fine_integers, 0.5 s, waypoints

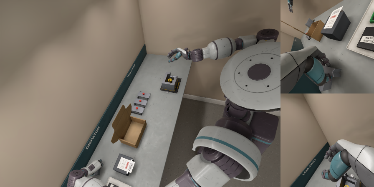R 612 -427 366, 71 45 -54, 53 -85 1, 43, tips 22 26 153, 34 90 154, 9 89 155. L 671 608 37, 34 8 -94, 7 99 11, 25, tips 22 -36 153, 34 -83 155, 9 -80 154. Base. Camera 89 480 1204, 48 -42 -77, -79 -59 -17
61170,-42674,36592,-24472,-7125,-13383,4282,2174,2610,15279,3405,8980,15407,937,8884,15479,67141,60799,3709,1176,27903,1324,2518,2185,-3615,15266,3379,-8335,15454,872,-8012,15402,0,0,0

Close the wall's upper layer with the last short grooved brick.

61103,-42705,36607,-24468,-7126,-13392,4302,2172,2620,15280,3407,8972,15408,940,8880,15483,67126,60737,4577,1162,27868,1374,863,2487,-6820,14065,3179,-6535,14954,772,-6511,14802,-14,-11,2
